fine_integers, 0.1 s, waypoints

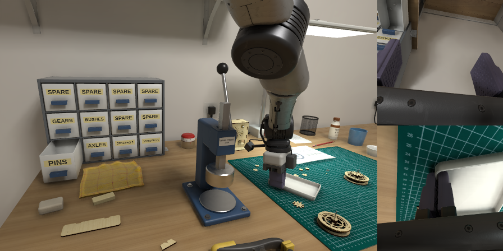R 315 -705 22, -11 -6 -99, 50 -86 -1, 2. L 496 84 397, 0 0 -100, 0 100 0, 94. Base. Camera -130 -267 351, 91 -31 -27, -31 -95 3
31549,-70473,2183,29995,8135,-1963,173,49629,8431,39718,-17,31404,16,9400,0,0,0

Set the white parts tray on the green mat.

31565,-70423,1886,30006,8149,-1904,0,49652,8393,39731,-15,31408,4,9400,6,-59,-1
